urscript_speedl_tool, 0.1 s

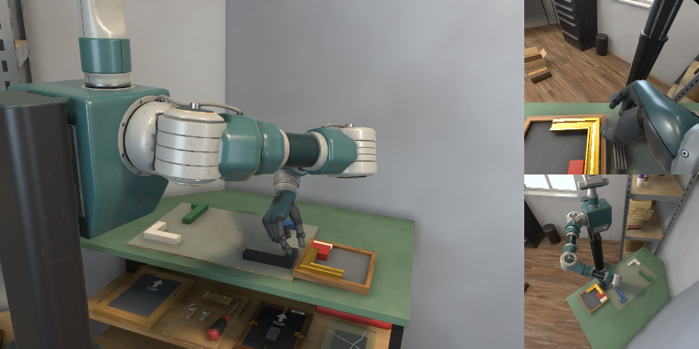R 97 502 920, 37 86 -34, -65 -2 -76, 21, tips 15 22 124, 15 72 125, 6 44 74, -10 41 65, -22 39 60. Base. Camera 1428, 1 33 94, 100 -3 0

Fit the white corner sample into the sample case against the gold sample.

speedl(in_tool([-0.145, 0.096, -0.081, -0.66, -0.14, 1.18]), a=5)
rq_move(200)
set_thumb([0.000, 0.000, 0.000])
set_index([0.000, 0.000, 0.000])
set_middle([0.000, 0.000, 0.000])
set_ring([0.000, -0.011, 0.005])
set_little([0.000, 0.000, 0.000])
set_base([0.000, 0.000, 0.00])
